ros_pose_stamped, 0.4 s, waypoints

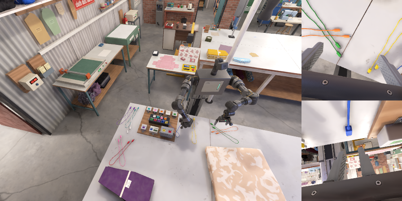R 332 -304 953, -79 15 -60, -18 -98 -1, 27. L 542 30 1148, 0 0 -100, 0 -100 0, 110. Base. Camera 1290 -711 2391, -66 -1 -75, 0 100 -1
right_pose: {position: {x: 0.3319, y: -0.3044, z: 0.9534}, orientation: {x: -0.891, y: 0.076, z: 0.445, w: 0.045}}
right_gripper: {position: 0.0267}
left_pose: {position: {x: 0.5419, y: 0.0301, z: 1.1485}, orientation: {x: 1.000, y: 0.000, z: 0.000, w: 0.001}}
left_gripper: {position: 0.1100}
base: {forward: 0.0000, left: 0.0000, turn_left: 0.000}

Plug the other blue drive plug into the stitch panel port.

right_pose: {position: {x: 0.3309, y: -0.3032, z: 0.9308}, orientation: {x: -0.889, y: 0.075, z: 0.450, w: 0.043}}
left_pose: {position: {x: 0.5408, y: 0.0281, z: 1.1490}, orientation: {x: 1.000, y: 0.000, z: 0.000, w: 0.000}}
